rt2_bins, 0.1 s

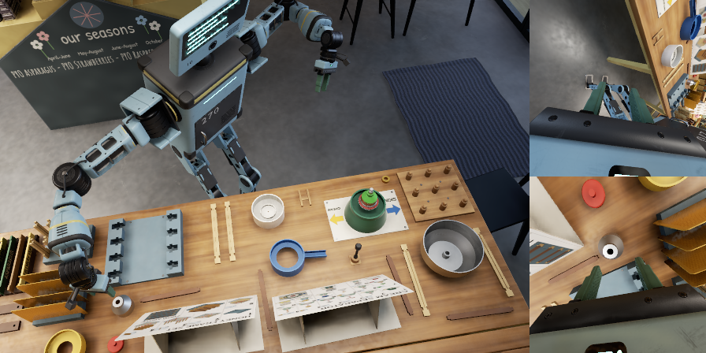R 251 -766 150, -1 -1 -100, -81 -58 1, 60. L 301 406 217, 17 -54 -83, -3 -84 54, 42. Base. Camera 1045 -656 1469, -42 37 -83, 75 66 -8

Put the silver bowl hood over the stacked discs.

0 131 130 118 128 128 128 116 128 128 128 128 128 128 157 128 128 128
